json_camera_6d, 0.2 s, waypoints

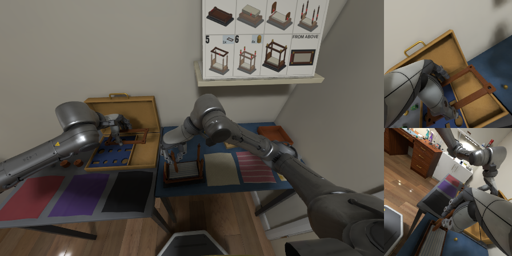R -66 117 490, -5 76 65, -99 3 -11, 3, tips 17 40 134, 26 59 136, 6 61 135, -11 47 60. L -310 31 604, 11 69 71, 6 71 -70, 82, tips 10 0 134, 25 -98 136, 6 -99 136, -11 -98 131. Base. Head -4 45. Camera 633, 0 -71 -71
{"right": {"position": [-0.066, 0.117, 0.490], "rotation": [0.102, 0.649, -0.754, -0.994, 0.030, -0.109], "gripper": 0.003, "thumb": [0.017, 0.040, 0.134], "index": [0.026, 0.059, 0.136], "middle": [0.006, 0.061, 0.135], "ring": [-0.011, 0.047, 0.060]}, "left": {"position": [-0.310, 0.031, 0.604], "rotation": [0.992, -0.119, -0.033, 0.062, 0.710, -0.701], "gripper": 0.082, "thumb": [0.010, 0.000, 0.134], "index": [0.025, -0.098, 0.136], "middle": [0.006, -0.099, 0.136], "ring": [-0.011, -0.098, 0.131]}, "base": [0.000, 0.000, 0.000], "head": [-0.069, 0.785]}

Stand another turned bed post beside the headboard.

{"right": {"position": [-0.096, 0.140, 0.492], "rotation": [0.103, 0.651, -0.752, -0.993, 0.026, -0.113], "gripper": 0.000, "thumb": [0.015, 0.048, 0.132], "index": [0.025, 0.056, 0.134], "middle": [0.006, 0.057, 0.134], "ring": [-0.011, 0.047, 0.060]}, "left": {"position": [-0.310, 0.031, 0.605], "rotation": [0.993, -0.118, -0.032, 0.062, 0.710, -0.701], "gripper": 0.067, "thumb": [0.011, -0.012, 0.134], "index": [0.025, -0.092, 0.136], "middle": [0.006, -0.096, 0.136], "ring": [-0.011, -0.096, 0.131]}, "base": [0.000, 0.000, 0.000], "head": [-0.069, 0.784]}
